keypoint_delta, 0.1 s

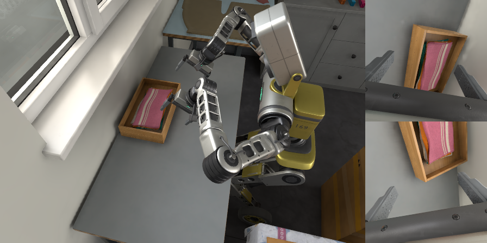R 26 755 875, -52 84 12, -82 -54 19, 110. L -30 755 633, -52 84 12, -82 -54 19, 110. Base. Camera 931, 0 78 62, 100 0 0

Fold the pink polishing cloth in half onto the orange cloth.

R516474503517500498509514499 L512474490509514498517500495 B500500500
